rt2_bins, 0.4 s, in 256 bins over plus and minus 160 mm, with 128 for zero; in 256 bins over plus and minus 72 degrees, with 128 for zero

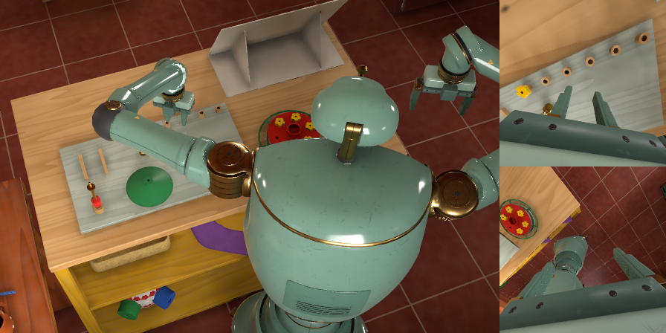R 340 -233 1170, 0 0 -100, 0 -100 0, 110. L 437 455 865, 2 1 -100, -15 -99 -1, 40. Camera -683 128 2393, 54 5 -84, 12 -99 2

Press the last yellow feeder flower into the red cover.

0 128 128 128 128 128 128 0 114 199 127 129 128 128 156
